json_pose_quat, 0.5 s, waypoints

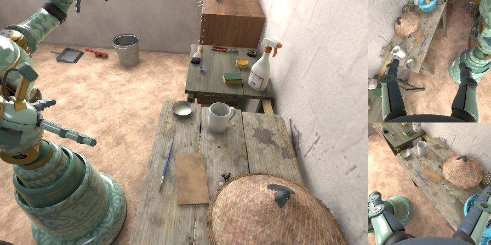R 276 -359 406, 73 25 -64, 42 -90 13, 83, tips 0 -70 82, 0 72 80. L 343 181 396, 6 -81 -59, -94 15 -30, 83, tips 0 50 96, 0 -49 97. Camera 342 -634 655, 26 63 -73, 93 -36 3
{"right": {"position": [0.276, -0.359, 0.406], "rotation": [0.035, -0.878, -0.221, -0.423], "gripper": 0.083, "thumb": [0.000, -0.070, 0.082], "index": [0.000, 0.072, 0.080]}, "left": {"position": [0.343, 0.181, 0.396], "rotation": [0.242, 0.528, -0.717, 0.385], "gripper": 0.083, "thumb": [0.000, 0.050, 0.096], "index": [0.000, -0.049, 0.097]}}

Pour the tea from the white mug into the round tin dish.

{"right": {"position": [0.277, -0.360, 0.380], "thumb": [0.000, -0.073, 0.079], "index": [0.000, 0.073, 0.079]}, "left": {"position": [0.345, 0.181, 0.369], "rotation": [0.242, 0.527, -0.717, 0.386]}}
